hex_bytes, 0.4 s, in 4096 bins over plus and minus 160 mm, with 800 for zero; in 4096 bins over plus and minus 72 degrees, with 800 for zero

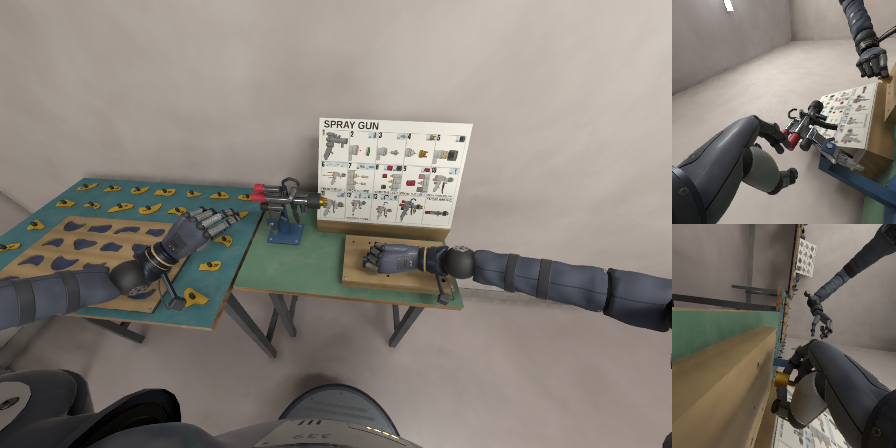R 102 528 364, -44 52 73, -89 -16 -42, 8, tips 18 30 107, 18 62 108, 7 44 65, -10 41 58, -21 40 53. L -261 403 375, 49 26 83, -62 78 12, 30, tips 15 -25 125, 24 -70 125, 6 -69 126, -10 -40 66, -21 -40 59. Base. Camera 1393, 0 74 67, 100 0 0

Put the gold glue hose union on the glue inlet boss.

6F48EB6A668B809A13FFF80080080080080080080080D7E57F480C7E97FD8067F2800800800800800800B1B800800800800800800800800800800800800800800800800800800
